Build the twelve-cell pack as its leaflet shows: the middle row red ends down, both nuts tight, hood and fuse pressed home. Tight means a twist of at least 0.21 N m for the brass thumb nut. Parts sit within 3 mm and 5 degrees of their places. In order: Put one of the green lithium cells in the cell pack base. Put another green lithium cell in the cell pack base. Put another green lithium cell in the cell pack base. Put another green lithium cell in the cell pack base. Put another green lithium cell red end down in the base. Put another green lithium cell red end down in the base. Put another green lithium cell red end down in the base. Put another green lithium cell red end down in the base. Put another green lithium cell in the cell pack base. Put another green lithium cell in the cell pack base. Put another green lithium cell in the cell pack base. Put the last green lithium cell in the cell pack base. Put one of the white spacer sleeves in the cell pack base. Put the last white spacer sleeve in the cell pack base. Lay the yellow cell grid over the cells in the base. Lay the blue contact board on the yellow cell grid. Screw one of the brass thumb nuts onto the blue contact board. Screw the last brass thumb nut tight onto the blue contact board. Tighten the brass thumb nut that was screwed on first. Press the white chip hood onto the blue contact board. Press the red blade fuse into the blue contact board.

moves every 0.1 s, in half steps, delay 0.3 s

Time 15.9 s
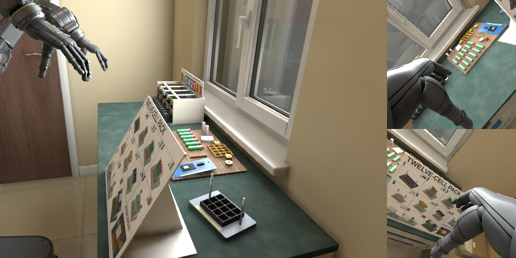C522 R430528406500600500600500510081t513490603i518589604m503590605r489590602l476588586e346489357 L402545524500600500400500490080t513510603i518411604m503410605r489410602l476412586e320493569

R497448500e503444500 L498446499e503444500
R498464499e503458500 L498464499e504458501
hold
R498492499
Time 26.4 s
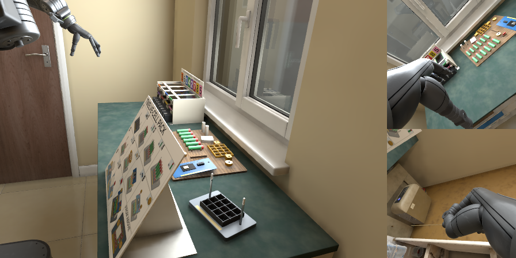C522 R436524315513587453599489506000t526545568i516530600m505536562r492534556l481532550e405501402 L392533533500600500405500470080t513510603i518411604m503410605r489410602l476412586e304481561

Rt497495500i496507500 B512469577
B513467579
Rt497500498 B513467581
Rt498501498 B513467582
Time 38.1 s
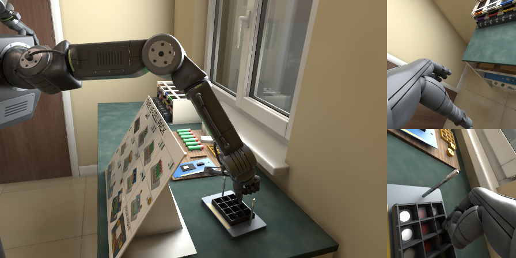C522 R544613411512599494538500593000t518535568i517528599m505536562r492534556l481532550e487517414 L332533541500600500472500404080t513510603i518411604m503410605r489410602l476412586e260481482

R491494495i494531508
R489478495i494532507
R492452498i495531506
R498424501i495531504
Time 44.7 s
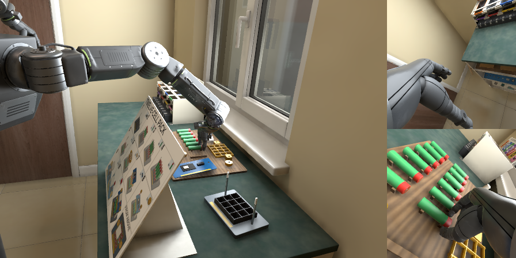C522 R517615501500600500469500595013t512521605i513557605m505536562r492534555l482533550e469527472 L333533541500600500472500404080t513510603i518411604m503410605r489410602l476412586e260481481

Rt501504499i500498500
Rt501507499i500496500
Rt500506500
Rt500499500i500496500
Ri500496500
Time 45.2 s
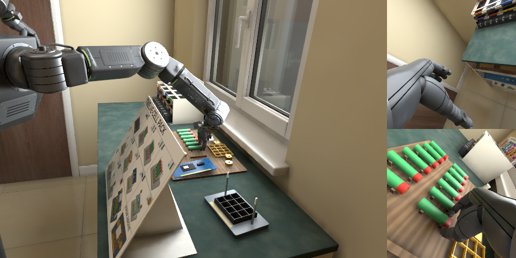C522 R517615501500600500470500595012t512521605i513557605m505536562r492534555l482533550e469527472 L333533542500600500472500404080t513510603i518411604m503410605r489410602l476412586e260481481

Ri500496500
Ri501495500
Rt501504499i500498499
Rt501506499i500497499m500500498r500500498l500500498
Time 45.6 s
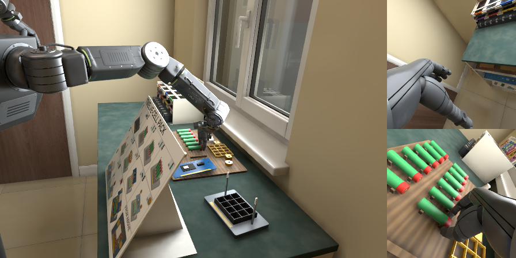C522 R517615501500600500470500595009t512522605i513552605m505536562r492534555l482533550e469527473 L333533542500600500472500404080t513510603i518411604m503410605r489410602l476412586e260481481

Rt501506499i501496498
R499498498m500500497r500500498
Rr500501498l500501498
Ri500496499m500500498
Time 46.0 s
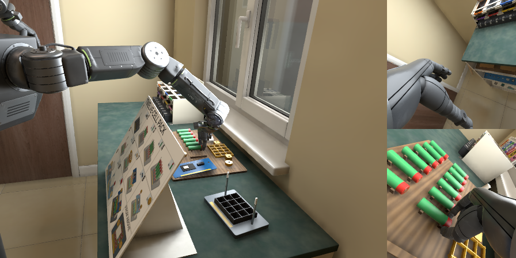C522 R517615501500600500470500595008t512523604i513551605m505536561r492534554l482533549e469527473 L333533542500600500472500404080t513510603i518411604m503410605r489410602l476412586e260481481

hold
hold
hold
R498496499
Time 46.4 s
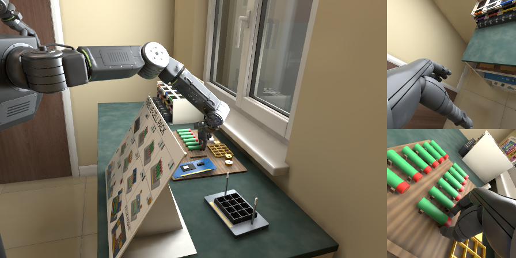C522 R518615501500600500470500595008t512523604i513551605m505536559r492534552l482533547e469527473 L333533542500600500472500404080t513510603i518411604m503410605r489410602l476412586e260481481

R498494499
R496492499
R495486496
R493480496
R489474495
R487468496
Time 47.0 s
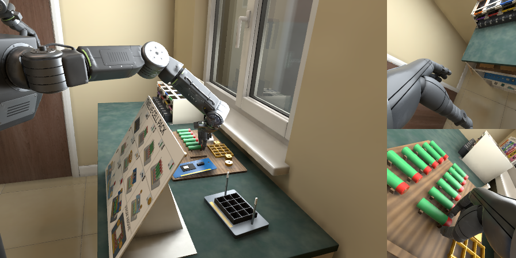C522 R517614501500600500470500595008t512523604i513551605m505537559r492535552l482534547e469527473 L333533542500600500472500404080t513510603i518411604m503410605r489410602l476412586e260481481

R481464495
R477462492
R474466490
R470468489
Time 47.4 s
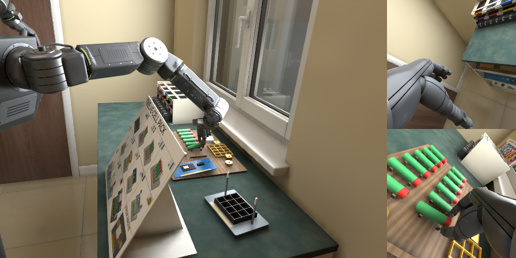C522 R516611500500600500470500595008t512523604i513551605m505536559r492535552l482534547e467523474 L333533542500600500472500404080t513510603i518411604m503410605r489410602l476412586e260481481

R468472489e484460506
R468474489
R476470491
R485464494
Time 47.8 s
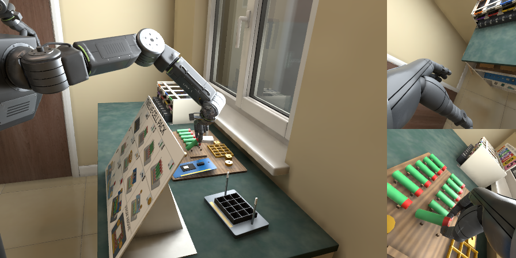C522 R513606499500600500470500595008t512523604i513550605m505536559r492535552l482534547e464517475 L333533542500600500472500404080t513510603i518411604m503410605r489410602l476412586e260481481

R493462496
R497464497
R499474498
R498484499
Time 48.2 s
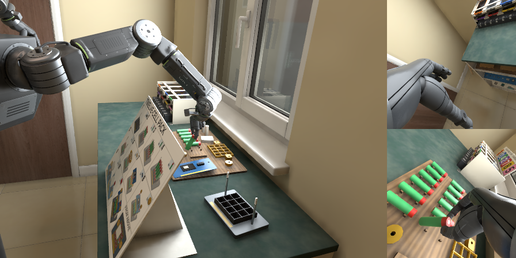C522 R509601498500600500470500595008t512523604i513550605m505536559r492535552l482534547e462511476 L333533542500600500472500404080t513510603i518411604m503410605r489410602l476412586e260481481

hold
hold
Rt499504499
hold
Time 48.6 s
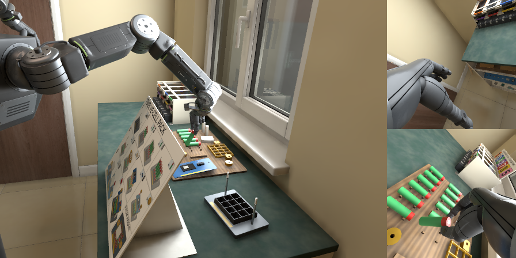C522 R508597498500600500470500595008t512523604i513550605m505536559r492535552l482534547e460508476 L333533542500600500472500404080t513510603i518411604m503410605r489410602l476412586e260481481

R499494496t500505499i501495499r500500499
R505476481501506496500m500500499
R513454460502512492500l500500499
R523436434503520488500
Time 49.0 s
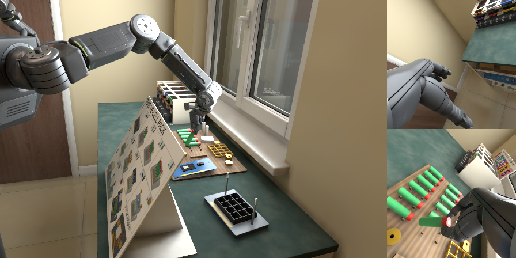C522 R508597498500600500470500595007t512523604i513550605m505536559r492535552l482534547e460508476 L333533542500600500472500404080t513510603i518411604m503410605r489410602l476412586e260481481

R531432411504526485500e497436468
R538442394503530482500e505442460
R542454383503530482500t501506499
R545464378501530482500i501494498m500500499r500500499
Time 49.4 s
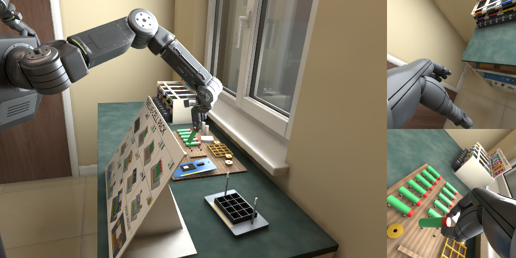C522 R510592495502600500473500596007t512523604i513550605m505537558r492534551l482534546e460503475 L333533542500600500472500404080t513510603i518411604m503410605r489410602l476412586e260481481

R546470376501530484500t501507499i501493498l500500499
R546474374501530484500m500501498r500501498
R546478374499530483500l500501499
R546482374499530483500e531490451
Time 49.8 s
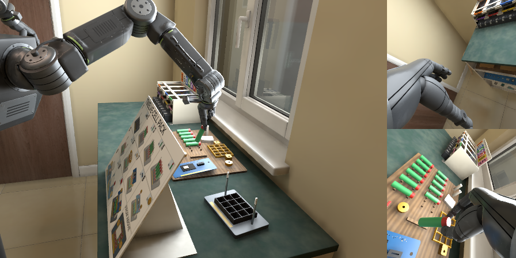C522 R517583476513599502491500600007t512524604i514550605m505537557r492534551l482534546e461494468 L333533541500600500472500404080t513510603i518411604m503410605r489410602l476412586e260481481

R546484374499528483500
R547488372499528483500
R547492372497528482500
R549496372496528484500
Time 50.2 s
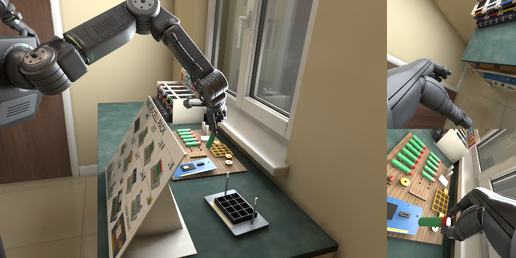C522 R525579456522597499508499600007t512524605i514550605m505538556r492535549l482534545e465492461 L333533542500600500472500404080t513510603i518411604m503410605r489410602l476412586e260481481

R548498374496526484500
R546500374496526484500e537518442
R546500376495526482500e534518439
R545500380494528484500
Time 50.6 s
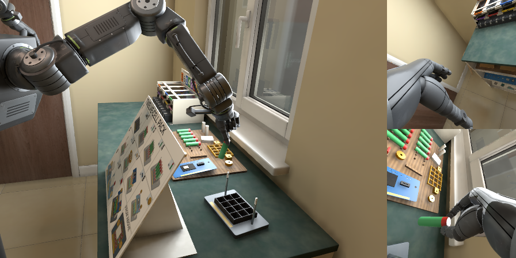C522 R534578436531595494523499597007t512524605i514550605m505538556r492535549l482535545e471493452 L333533541500600500472500404080t513510603i518411604m503410605r489410602l476412586e260481481

R543502385494526484500t502508498m500500499
R537502400494524486500
R529502419495520488500
R519502447496514491500
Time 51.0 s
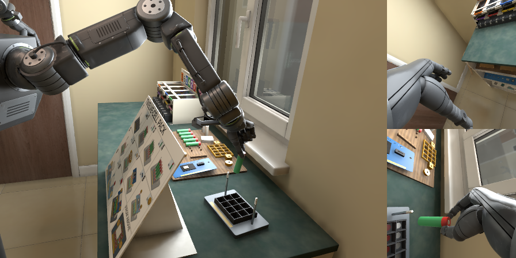C522 R542578416537592487536498593007t512524605i514550605m505538556r492535549l482535545e477496442 L333533541500600500472500404080t513510603i518411604m503410605r489410602l476412586e260481481

R508500471
Rt500506498i500494498
Rt500505499i500496499m500499501
Rr500500501l501499501
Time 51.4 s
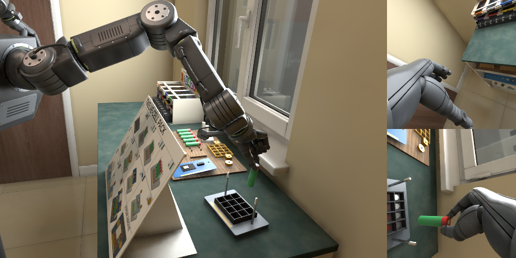C522 R547578402541589481547498588007t513524605i514550606m505538555r492535549l482535545e481500436 L333533541500600500472500404080t513510603i518411604m503410605r489410602l476412586e260481481

Ri501495499m500500502
R498502499r500499501
R498524499498500493500
R498550499495500488500
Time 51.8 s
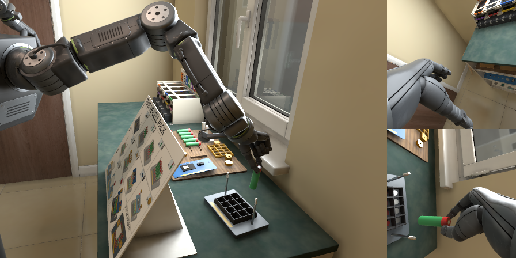C522 R548578400542589479548498588007t512524605i513551606m505537556r492535549l482534545e481500435 L333533542500600500472500404080t513510603i518411604m503410605r489410602l476412586e260481482

R498574499e515528477
R498584499498500493500
R498578499
R496566499
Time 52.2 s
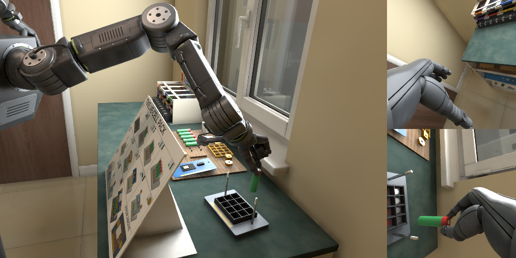C522 R548582400544587479548497588008t512524605i513550606m505537557r492535550l482534546e482502435 L333533542500600500472500404080t513510603i518411604m503410605r489410602l476412586e260481481

R496554499
R496544499t501506499i501493498
R497528497t501507498i501493497m500500499
Rt500505499i500495498
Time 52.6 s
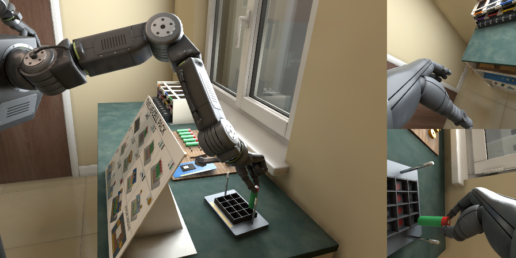C522 R548595400546586478548497588008t512524605i513550606m505537557r492534550l482534546e485507430 L333533541500600500472500404080t513510603i518411604m503410605r489410602l476412586e260481481

hold
Rm500499501
hold
R498498499
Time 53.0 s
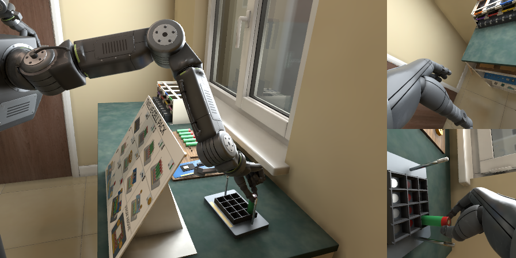C522 R548600400547586478548497588007t513524605i513550605m505537556r492534550l482534546e486510428 L333533542500600500472500404080t513510603i518411604m503410605r489410602l476412586e260481481

Rt500504499i500497499
Rt500501500i500499500
Rt500499500i500501500
R497498497t500499500i500501500
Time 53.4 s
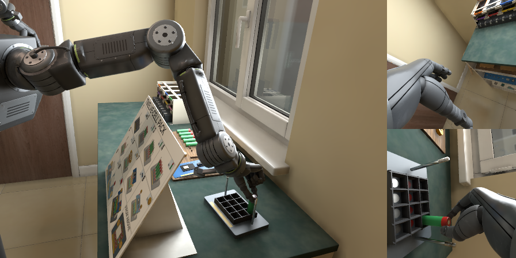C522 R548601400547586478548497588007t512524605i513550605m505537557r492534550l482534546e486510428 L333533542500600500472500404080t513510603i518411604m503410605r489410602l476412586e260481481

Rt500498500i500502500
Rt500497500i499503500
Rt500496500i499505500
R498498499t501499500i500505500m500500502r500500502l500500501
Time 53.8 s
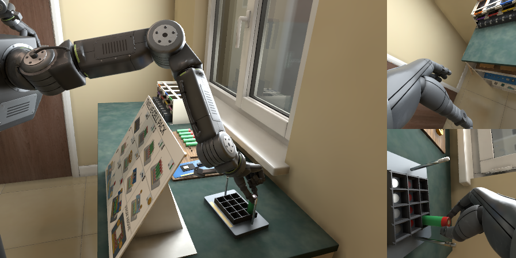C522 R548601400547586478548497588009t512522605i513551606m505537557r492534550l482534546e486510428 L333533542500600500472500404080t513510603i518411604m503410605r489410602l476412586e260481481

Rm500499503r500499504l500499503
Rt500502500l500499503
Rm500500502l500500503
R498480499r500500502
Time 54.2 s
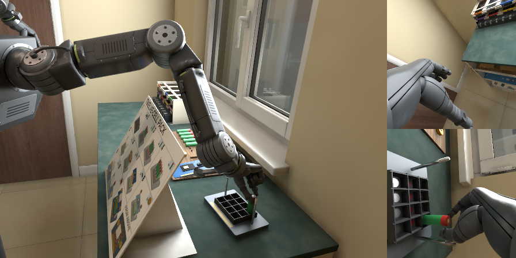C522 R548601400547586478548497588015t512519605i513556606m505536558r492534551l482534546e486511428 L333533542500600500472500404080t513510603i518411604m503410605r489410602l476412586e260481481

R498450499m500501502
R492424512501498502500e482456534
R485414537503492505500e474444547
R476426570504484509500e470444554
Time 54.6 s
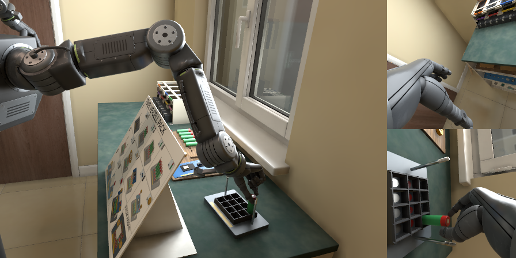C522 R548601400547586478548497588014t512521605i513558606m505536561r492533554l482533549e486510428 L333533542500600500472500404080t513510603i518411604m503410605r489410602l476412586e260481481

R467452601504476514500e469454558
R461476622505470518500e469462558
R458494634507468521500
R457502637506468523500
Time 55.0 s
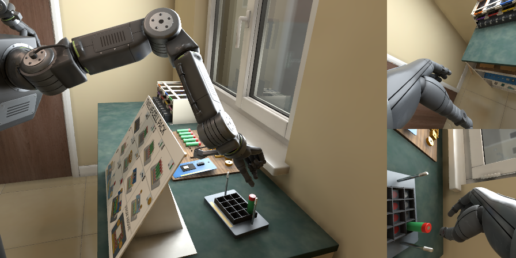C522 R546588405545587480545497589014t512521605i513558606m505537562r492534556l482533550e482503435 L333533541500600500472500404080t513510603i518411604m503410605r489410602l476412586e260481481

R456510639504468522500
R456516639505468520500
R457522637503468520500e478500550
R457524637503470520500e479504546
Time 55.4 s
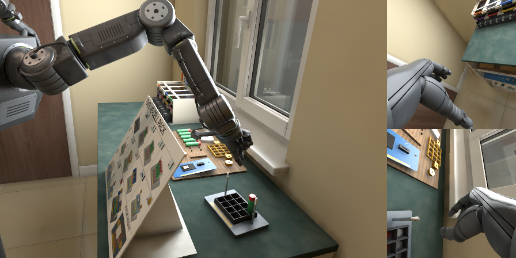C522 R540586426539592489530498595014t512521605i513558606m505537562r492534556l482533550e478498444 L333533542500600500472500404080t513510603i518411604m503410605r489410602l476412586e260481482

R457526637502470521500
R457528637500468521500
R457528637500466523500
R457528637500466523500
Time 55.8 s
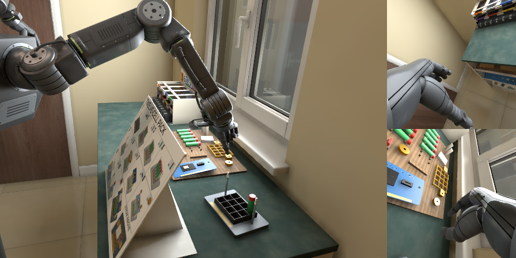C522 R534589448530595497514499599014t512521605i513558606m505537562r492534556l482533550e474497453 L333533542500600500472500404080t513510603i518411604m503410605r489410602l476412586e260481481

R457528637497464524500e486542548
R459530636497464524500
R460530634497464524500
R460534626496468520500
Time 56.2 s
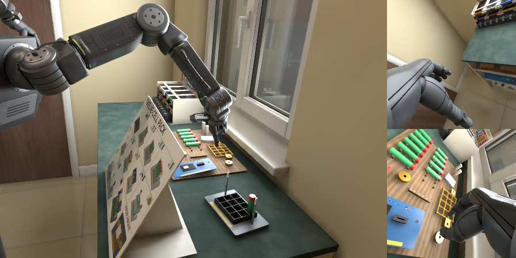C522 R527594471518598500496500600014t512521605i513558606m505537562r492534556l482533550e470501461 L333533542500600500472500404080t513510603i518411604m503410605r489410602l476412586e260481481

R462540618498474516500
R466544605499482510500
R472546585500490506500e484572535
R478538562
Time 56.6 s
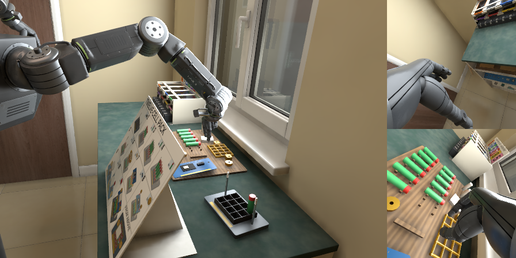C522 R520599492505600500476501597014t512521605i513558606m505537562r492534556l482533550e468510469 L333533542500600500472500404080t513510603i518411604m503410605r489410602l476412586e260481481

R486524535
hold
hold
R500500500
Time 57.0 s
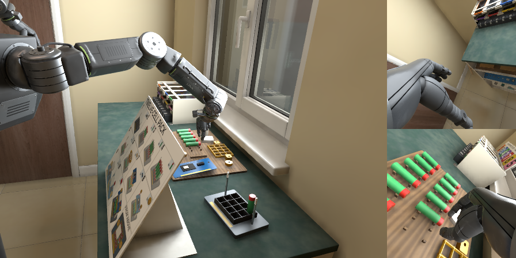C522 R515607507500600499468501595014t512521605i513558606m505537562r492534556l482533550e466521475 L333533542500600500472500404080t513510603i518411604m503410605r489410602l476412586e260481481

hold
hold
hold
hold
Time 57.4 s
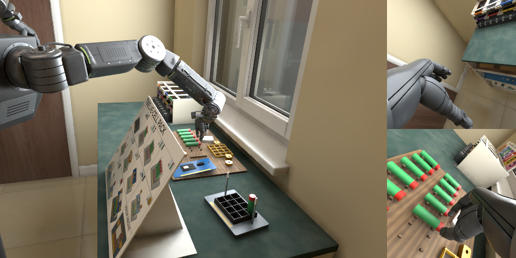C522 R514608509500600500468500595014t512521605i513558606m505537562r492534556l482533550e465523476 L333533542500600500472500404080t513510603i518411604m503410605r489410602l476412586e260481481

hold
hold
R499498496
hold
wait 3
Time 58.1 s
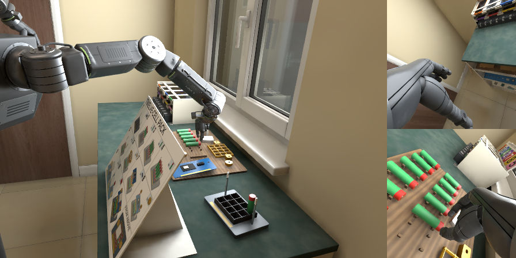C522 R515608509500600500468500595014t512521605i513558606m505537562r492534556l482533550e466523475 L333533542500600500472500404080t513510603i518411604m503410605r489410602l476412586e260481481

R499512498e496520505
R499526498500502500500e498536508
R499534498e496538505
R499534498e499538504
R499524498e502526501
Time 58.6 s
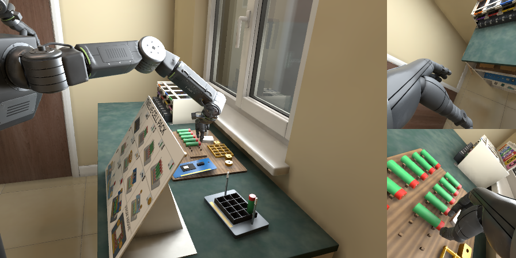C522 R515609509500600500469500595014t512521605i513558606m505537562r492534556l482533550e465523475 L333533542500600500472500404080t513510603i518411604m503410605r489410602l476412586e260481481

hold
hold
hold
hold
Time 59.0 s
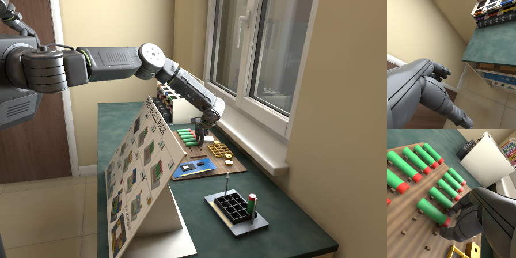C522 R515614509500600500469500595014t512521605i513558606m505537562r492534556l482533550e465529476 L333533542500600500472500404080t513510603i518411604m503410605r489410602l476412586e260481481

Ri499501500
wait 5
R498500499t500504500i500497500
Rt500506500i500495500
Rt500506500i500494500
Ri501494500
